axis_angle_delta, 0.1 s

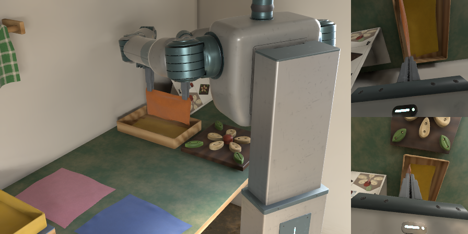R 619 -20 165, 0 0 -100, -50 86 0, 3. L 792 81 164, -1 0 -100, -51 86 0, 2. Base. Camera -957 734 890, 83 -37 -43, -42 -91 -2

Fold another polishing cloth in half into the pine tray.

right position: -0.4 0.6 -1.5; rotation: -0.88 -0.47 -0.01 1.3; gripper: 0.5
left position: -0.4 0.7 -1.5; rotation: -0.68 -0.73 -0.01 1.5; gripper: 0.0
base: 0.0 0.0 0.0
